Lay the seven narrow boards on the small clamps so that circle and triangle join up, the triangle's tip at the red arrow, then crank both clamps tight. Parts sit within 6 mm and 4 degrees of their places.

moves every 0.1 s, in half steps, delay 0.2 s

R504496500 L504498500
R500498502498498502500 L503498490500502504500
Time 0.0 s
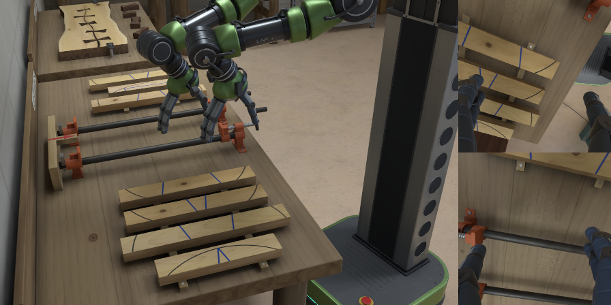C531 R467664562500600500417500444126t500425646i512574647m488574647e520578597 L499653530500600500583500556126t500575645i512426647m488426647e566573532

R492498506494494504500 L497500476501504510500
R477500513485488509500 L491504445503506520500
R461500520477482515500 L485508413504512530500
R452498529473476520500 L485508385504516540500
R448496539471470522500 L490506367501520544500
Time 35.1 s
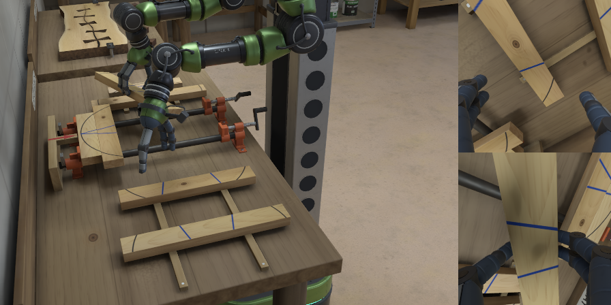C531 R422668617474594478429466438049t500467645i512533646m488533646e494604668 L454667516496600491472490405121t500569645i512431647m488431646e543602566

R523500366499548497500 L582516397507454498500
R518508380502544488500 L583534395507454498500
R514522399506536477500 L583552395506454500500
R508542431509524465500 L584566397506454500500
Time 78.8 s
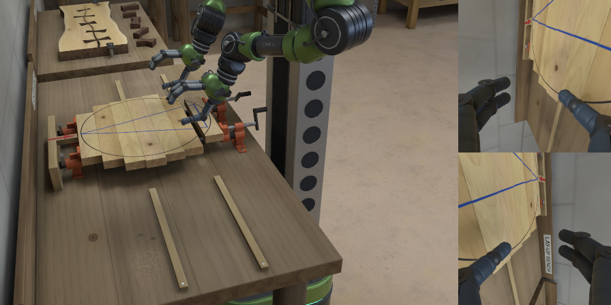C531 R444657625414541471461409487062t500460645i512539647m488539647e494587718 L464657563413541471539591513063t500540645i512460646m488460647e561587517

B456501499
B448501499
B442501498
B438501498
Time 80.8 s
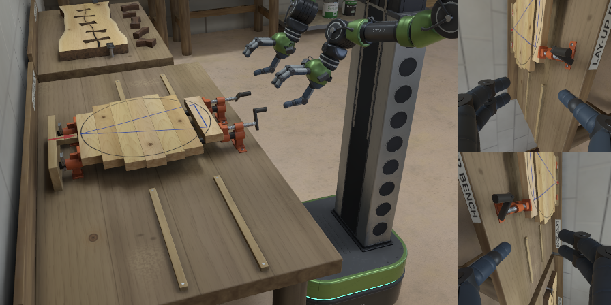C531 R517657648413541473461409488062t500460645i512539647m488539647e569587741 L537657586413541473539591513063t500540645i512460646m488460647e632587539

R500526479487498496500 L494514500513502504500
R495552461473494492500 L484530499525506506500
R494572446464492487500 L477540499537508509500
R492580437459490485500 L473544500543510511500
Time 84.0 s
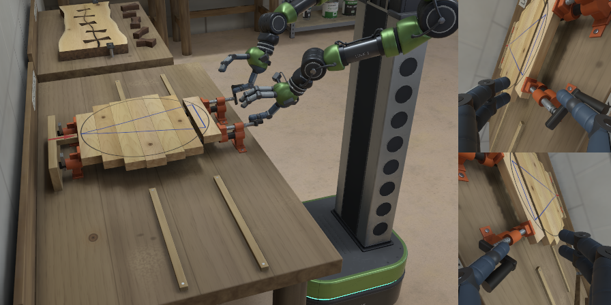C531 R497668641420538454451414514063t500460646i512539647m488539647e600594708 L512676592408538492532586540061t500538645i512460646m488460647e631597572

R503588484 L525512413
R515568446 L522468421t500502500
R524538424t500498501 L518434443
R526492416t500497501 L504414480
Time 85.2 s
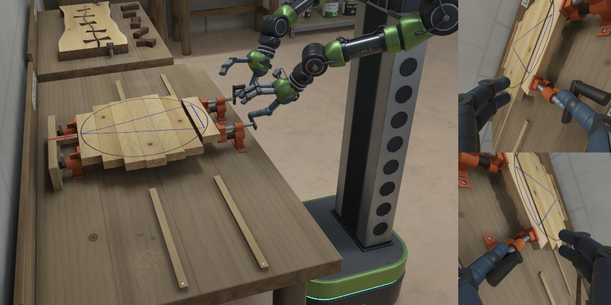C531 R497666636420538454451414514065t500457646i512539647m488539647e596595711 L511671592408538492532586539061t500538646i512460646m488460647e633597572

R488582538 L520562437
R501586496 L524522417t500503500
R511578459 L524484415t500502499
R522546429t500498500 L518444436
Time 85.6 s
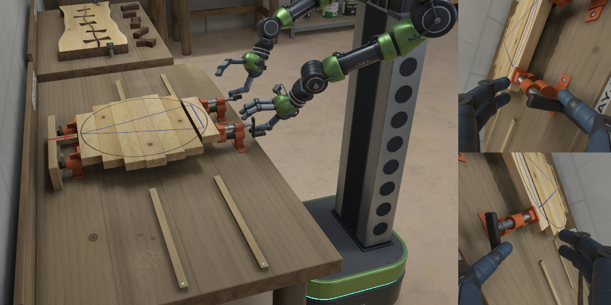C531 R495676643420538454451414515060t500462646i512539647m488539647e598596703 L513682585408538492532586540063t500541646i512460646m488460647e631598579

R525510413t500497500 L509418463
R525466420t500496500 L496410505
R518432436 L486420540
R508412475 L477452568t500497500
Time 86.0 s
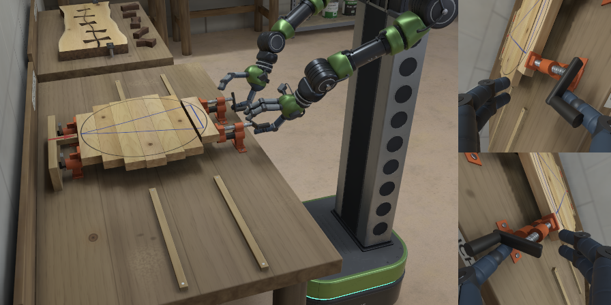C531 R498681633420538454451414514062t500460646i512539647m488539647e588598709 L515672578408538492532586540066t500544645i512460646m488460647e636595588

R494410513 L472488583
R481430553 L476530578t500498501
R474460578t500503499 L481564561
R473502582 L492580525
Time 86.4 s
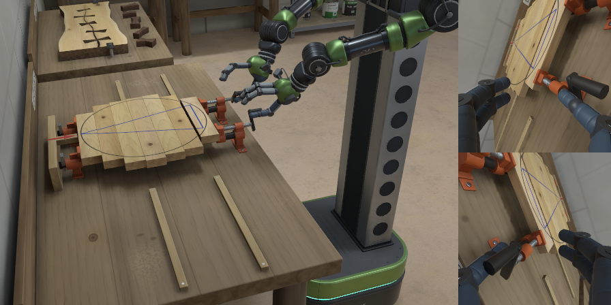C531 R498668631420538454451414514066t500456646i512539647m488539647e592596713 L511668588408538492532586539062t500539645i512460646m488460647e635596575

R477536573t500504500 L503582490
R485550548 L510564469t500502500
R492548527 L511540464t500502500
R497532510 L508520473t500502500
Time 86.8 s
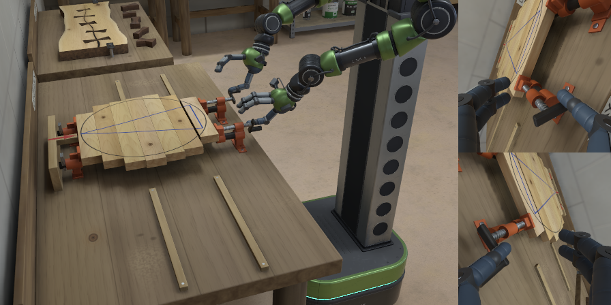C531 R494670643420538454451414514061t500461645i512539647m488539647e600595704 L511680590408538492532586540062t500539646i512460646m488460647e629598575

R499518504 Lt500502500
Rt500498500
R500504500t500497500
hold
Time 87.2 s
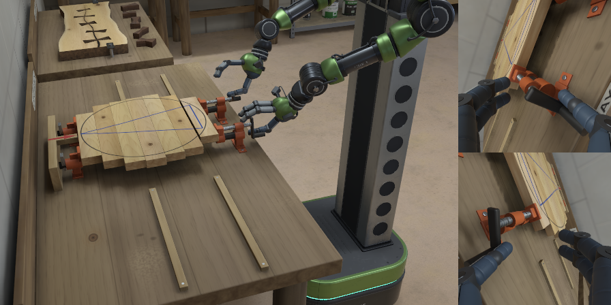C531 R494674644420538454451414514060t500462645i512539647m488539647e599596702 L512682587408538492532586540063t500541646i512460646m488460647e629599578

Rt500497500
Rt500497500
Rt500497500
R501500498t500497501
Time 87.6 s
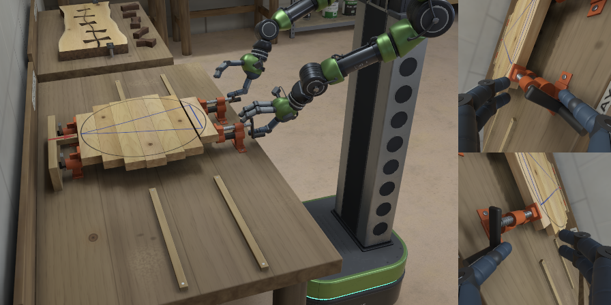C531 R494675644420538454451414514062t500461645i512539647m488539647e599596702 L512682587408538492532586540063t500541646i512460646m488460647e629599578

Rt500497501
R499500497
R499500497
Rt500498500
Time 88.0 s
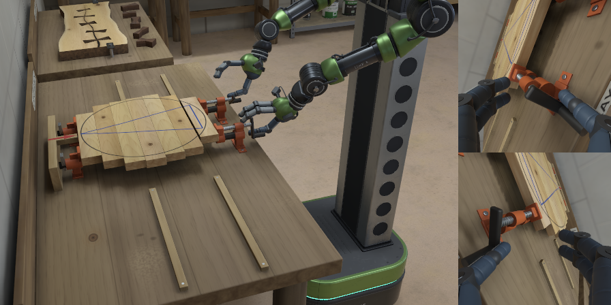C531 R494675644420538454451414514063t500459646i512539647m488539647e599596702 L512682587408538492532586540063t500541646i512460646m488460647e629599578

hold
R501500498
Rt500499500
hold
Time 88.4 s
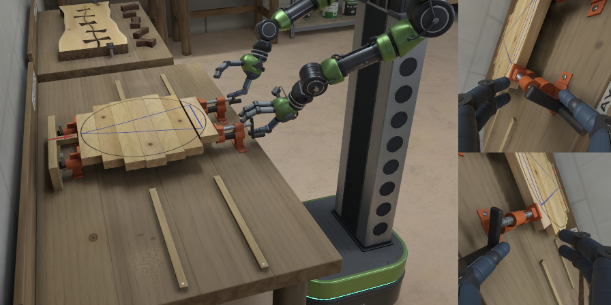C531 R494675644420538454451414514064t500458646i512539647m488539647e599596702 L512682587408538492532586540063t500541646i512460646m488460647e629599578

Rt500500499
R501504498 L502502494
R501514498 L505504485
R503528490 L510500469
R506546475t500499500 L515490450t500501499
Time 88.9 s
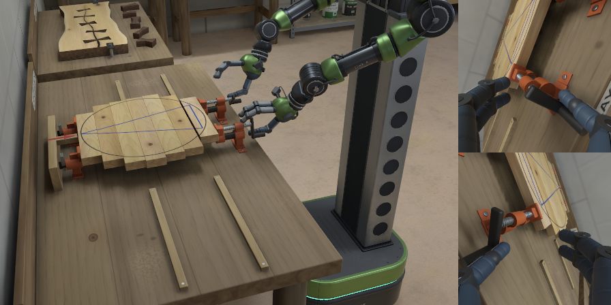C531 R494675644420538454451414514063t500459645i512539647m488539647e598596702 L512682587408538492532586540063t500541646i512460646m488460647e629598578

R513548452 L518468443
R519534431 L514442448
R524504422t500499501 L505422470t500499500
R524470424 L497414501
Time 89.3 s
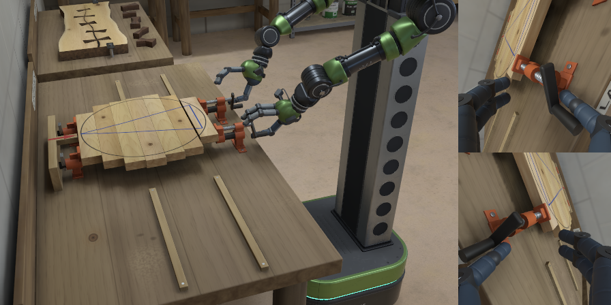C531 R495681640420538454451414514063t500460645i512539647m488539647e592598705 L514680580408538492532586540065t500542645i512460646m488460647e633597586

R518440441 L488424532t500497500
R508418467 L479446561t500496500
R499416502 L474478576
R488424538t500502500 L473514580t500497501
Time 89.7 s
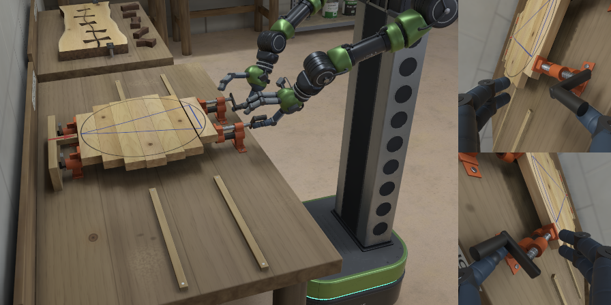C531 R498677629420538454451414514065t500457646i512539647m488539647e587598711 L513668580408538492532586540065t500543645i512460646m488460647e637595583

R478448562 L477546566
R473480580t500503500 L487572542t500501501
R474518576 L498582508
R478552564t500503499 L508580473t500503500
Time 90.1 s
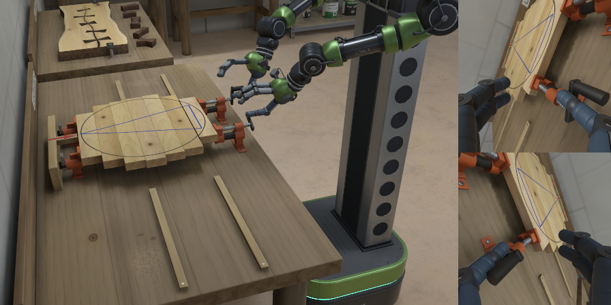C531 R496667634420538454451414514065t500457646i512539647m488539647e596596710 L510670591408538492532586539060t500537645i512460646m488460647e631598574

R487574536 L516558442t500504500
R497584503 L524530424t500504500
R509576471t500498500 L524496422
R516556448 L521466433t500502500
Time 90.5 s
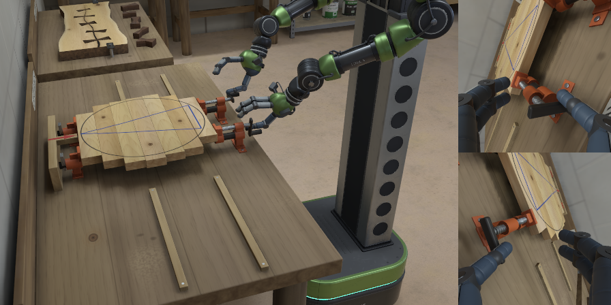C531 R493674643420538454451414514060t500463645i512539647m488539647e597597702 L510681587408538492532586540062t500540646i512460646m488460647e629599579

R519530439t500496501 L514448454
R518506441 L506442475
R515492452t500496500 L502450488t500498500
R511488466t500497500 L499462497
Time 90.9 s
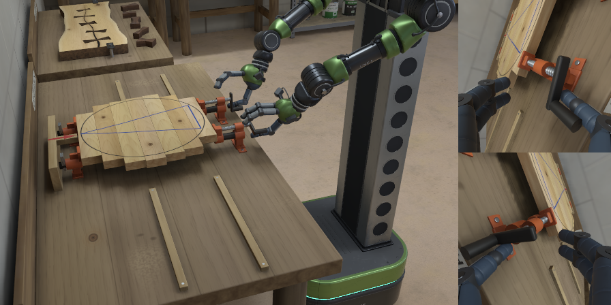C531 R495682636420538454451414514061t500461645i512539647m488539647e589599706 L513677577408538492532586540066t500543646i512460646m488460647e633597588

R507488477 L500476500t500497500
Lt500496500
Lt500494500
Rt500501500 Lt500493500
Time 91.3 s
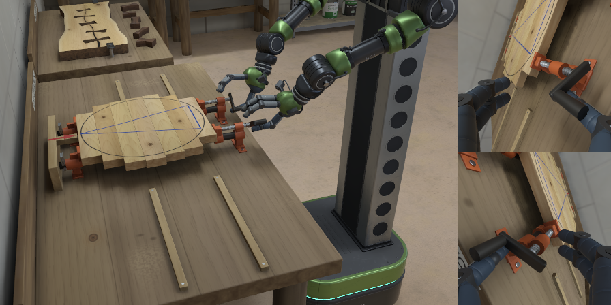C531 R496682632420539454451414513064t500458646i512539647m488539647e587599708 L513672577408538492532586539068t500545646i512460646m488460647e635596588

Lt500492499
Rt500502500 L500490500t500491499
Lt500490499
R502494494t500502500 L500494500t500489500
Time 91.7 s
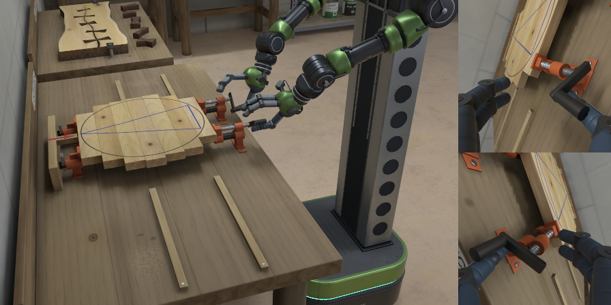C531 R496682632420539454451414512065t500458646i512539647m488539647e587599708 L513672577407537492531587538067t500545645i512460646m488460647e635596588

R500498500t500503500 L503502499t500489500
R508500509 L513508500t500488500
R523502522 L530516505
R543504530t500503500 L551516512t500491499
R565502533 L571514522
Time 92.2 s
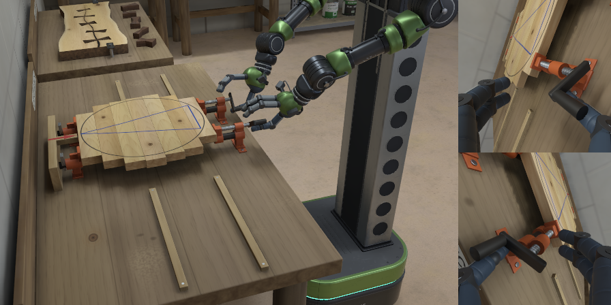C531 R496682632420538454451414513064t500458646i512539647m488539647e588599708 L514673577407537492531587539062t500540646i512460646m488460647e635596588

R572498531t500501500 L574504525t500501500
R567490527502500501500t500499500 L568494523498500499500t500506501
R551468524508502502500 L554476521491498495500t500507501
R537438524517504505500 L538452518483496495500t500506500
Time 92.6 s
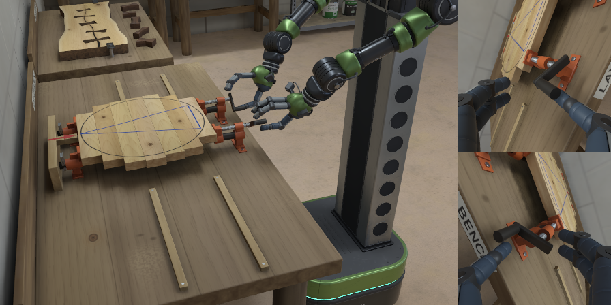C531 R506682637420538454451414514062t500461646i512539647m488539647e591595716 L524675579408538492532586540056t500534645i512460646m488460647e643592587

R524408524524506510500 L528428519475496492500t500503500
R518384529530506511500 L520410517469494492500
R513372531533508515500 L519398514467492492500
R513368533533510515500 L517392514464490493500
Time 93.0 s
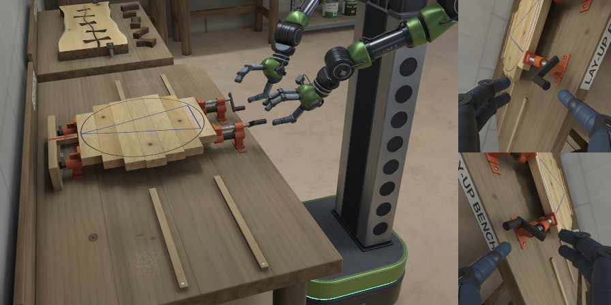C531 R512673641419540458453412506062t500460646i512539647m488539647e588591729 L531668583409541488535588532063t500540645i512460646m488460647e649587569

R509380530529508513500 L515400511468490496500
R509404526524508512500 L512420510473492498500
R505434518517506507500 L508446507482492498500
R503464509 L505468504
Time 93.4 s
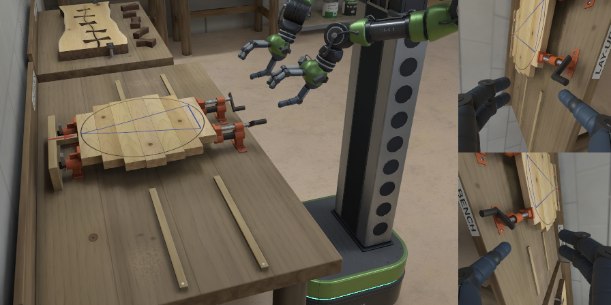C531 R514654646415541468459409493062t500460646i512539647m488539647e580586740 L533652585412542477539591517063t500540646i512460646m488460647e641585546

R501482503505502504500
R502494501
hold
hold
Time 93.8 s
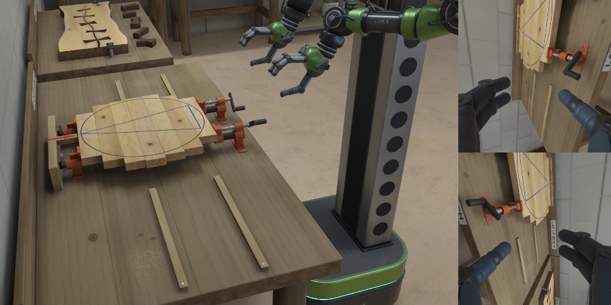C531 R515647647413541473461409488062t500460646i512539647m488539647e576586741 L534647586413541473539591513063t500540646i512460646m488460647e637586542

hold
hold
hold
hold
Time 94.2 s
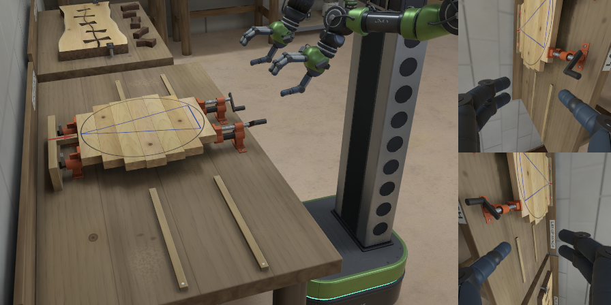C531 R515647647413540473462408488062t500460646i512539647m488539647e576586741 L534647586413541472539591513063t500540646i512460646m488460647e637586542

hold
hold
hold
hold
